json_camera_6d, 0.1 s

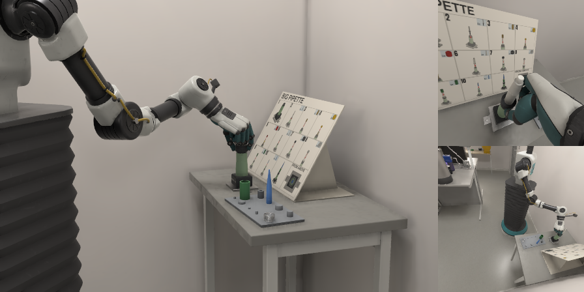R 68 1 1715, 19 84 51, 92 4 -40, 18, tips 10 24 124, 17 69 126, 7 45 63, -10 43 56, -22 42 51. Base. Camera 468, -1 -98 -20
{"arm": {"position": [0.068, 0.001, 1.715], "rotation": [0.358, -0.538, 0.763, 0.915, 0.040, -0.401], "gripper": 0.018, "thumb": [0.010, 0.024, 0.124], "index": [0.017, 0.069, 0.126], "middle": [0.007, 0.045, 0.063], "ring": [-0.010, 0.043, 0.056], "little": [-0.022, 0.042, 0.051]}, "base": [0.000, 0.000, 0.000]}

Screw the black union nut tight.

{"arm": {"position": [0.068, 0.000, 1.715], "rotation": [0.486, -0.525, 0.699, 0.841, 0.064, -0.537], "gripper": 0.003, "thumb": [0.020, 0.052, 0.115], "index": [0.020, 0.041, 0.115], "middle": [0.007, 0.045, 0.063], "ring": [-0.010, 0.043, 0.057], "little": [-0.022, 0.042, 0.051]}, "base": [0.000, 0.000, 0.000]}
